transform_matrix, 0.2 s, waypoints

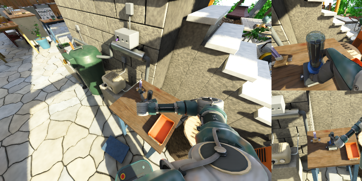R 483 -259 78, 56 -2 -83, -5 -100 -1, 52, tips 15 13 125, 24 80 125, 6 80 125, -10 40 66, -21 39 59. Base. Camera 127 -29 688, 63 -21 -75, -32 -95 0
matrix: 0.825 -0.046 0.563 0.483 -0.044 -0.999 -0.017 -0.259 0.563 -0.011 -0.826 0.078; gripper: 0.052; thumb: 0.015 0.013 0.125; index: 0.024 0.080 0.125; middle: 0.006 0.080 0.125; ring: -0.010 0.040 0.066; little: -0.021 0.039 0.059
base: 0.000 0.000 0.000

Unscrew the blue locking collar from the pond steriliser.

matrix: 0.824 0.094 0.559 0.483 0.071 -0.996 0.063 -0.260 0.563 -0.012 -0.827 0.078; gripper: 0.034; thumb: 0.019 0.061 0.108; index: 0.022 0.054 0.119; middle: 0.005 0.055 0.116; ring: -0.010 0.040 0.063; little: -0.021 0.039 0.057
base: 0.000 0.000 -0.001
